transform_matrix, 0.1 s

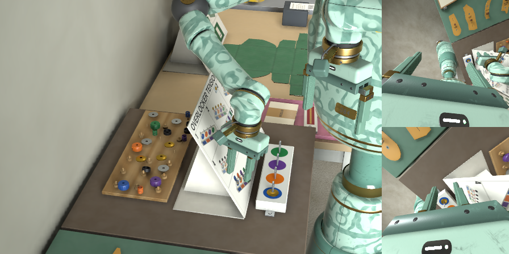R 347 -142 163, 6 -6 -100, 21 -97 7, 38. L 389 134 466, 0 0 -100, 0 -100 0, 110. Base. Camera 1264 729 1080, -56 -64 -53, -75 66 -1
right matrix: 0.975 0.214 0.058 0.347 0.217 -0.974 -0.061 -0.142 0.043 0.072 -0.996 0.163; gripper: 0.038
left matrix: 1.000 0.001 0.000 0.389 0.001 -1.000 0.001 0.134 0.000 -0.001 -1.000 0.466; gripper: 0.110
base: 0.000 0.000 0.000

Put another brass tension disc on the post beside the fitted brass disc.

right matrix: 0.916 0.397 0.051 0.409 0.400 -0.915 -0.059 -0.160 0.023 0.074 -0.997 0.184
